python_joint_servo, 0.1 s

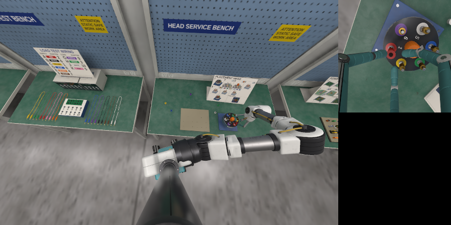R joints 28 121 -80 109 109 -37 4, 147 -726 161, 3 -1 -100, 93 -37 3, 33, tips 0 -23 200, 20 11 199, -20 11 199. Torso joints 481. Base. Camera 26 -28 1180, 35 -9 -93, -26 -96 -1
arm.servo_j([0.490, 2.108, -1.390, 1.896, 1.903, -0.654, 0.071])
arm.gripper.move(0.033)
arm.move_thumb(0.000, -0.023, 0.200)
arm.move_index(0.020, 0.011, 0.199)
arm.move_middle(-0.020, 0.011, 0.199)
torso.move(0.481)
base.move(0.000, 0.000, 0.000)

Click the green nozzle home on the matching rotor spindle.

arm.servo_j([0.469, 2.064, -1.241, 1.873, 1.877, -0.768, 0.158])
arm.move_index(0.020, 0.012, 0.199)
